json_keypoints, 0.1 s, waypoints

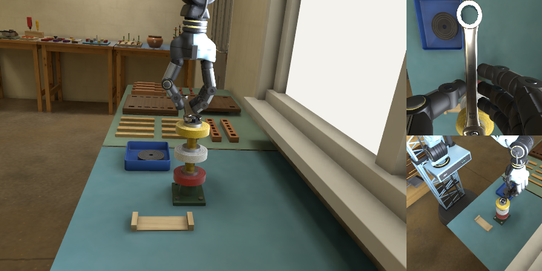R 696 102 217, -1 0 -100, 100 -3 -1, 14, tips 0 -24 175, 30 12 177, 0 14 177, -30 16 177. Camera 617 -749 441, 14 93 -34, 99 -12 8
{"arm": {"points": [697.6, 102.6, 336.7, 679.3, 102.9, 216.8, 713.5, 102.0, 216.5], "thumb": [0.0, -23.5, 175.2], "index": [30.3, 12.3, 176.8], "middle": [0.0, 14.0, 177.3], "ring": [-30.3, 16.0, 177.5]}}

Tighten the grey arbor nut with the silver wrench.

{"arm": {"points": [700.5, 100.7, 337.2, 690.0, 101.1, 217.3, 710.2, 100.4, 217.2], "thumb": [0.0, 2.4, 163.3], "index": [30.3, 9.8, 175.9], "middle": [0.0, 6.7, 174.4], "ring": [-30.3, 4.9, 173.0]}}
